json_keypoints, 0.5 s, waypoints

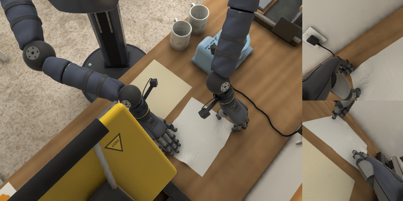R 560 248 -12, 10 -6 -99, 63 77 1, 30, tips 56 104 74, 26 144 97, 5 153 101, -18 145 97, -40 123 85. L 534 516 15, 1 0 -100, -61 -79 -1, 50, tips 13 -14 124, 21 -79 126, 4 -79 125, -12 -79 121, -27 -81 109. Camera 760 238 859, -36 0 -93, 2 100 -1
{"right": {"points": [548.3, 256.2, 106.9, 544.3, 229.2, -12.6, 576.0, 267.8, -11.9], "thumb": [55.5, 103.6, 74.1], "index": [26.4, 143.7, 96.6], "middle": [4.8, 153.4, 101.4], "ring": [-17.5, 144.7, 97.3], "little": [-39.9, 122.8, 85.2]}, "left": {"points": [533.5, 516.0, 134.6, 513.0, 488.9, 14.4, 555.4, 544.0, 14.8], "thumb": [13.5, -14.3, 124.2], "index": [21.0, -79.0, 125.7], "middle": [3.9, -78.7, 125.3], "ring": [-12.4, -79.5, 121.4], "little": [-27.4, -80.7, 109.3]}}

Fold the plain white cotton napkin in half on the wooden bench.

{"right": {"points": [550.0, 258.0, 104.2, 545.3, 230.2, -14.9, 575.8, 267.3, -15.1], "thumb": [55.9, 103.6, 74.7], "index": [26.5, 143.7, 96.7], "middle": [4.5, 148.3, 107.5], "ring": [-17.4, 144.9, 97.2], "little": [-40.0, 122.8, 85.3]}, "left": {"points": [528.9, 513.0, 128.4, 512.2, 490.8, 8.5, 545.4, 534.0, 8.2], "thumb": [14.9, -21.3, 124.0], "index": [21.1, -70.5, 124.8], "middle": [3.9, -69.2, 125.3], "ring": [-12.4, -69.8, 121.5], "little": [-27.5, -71.3, 109.3]}}
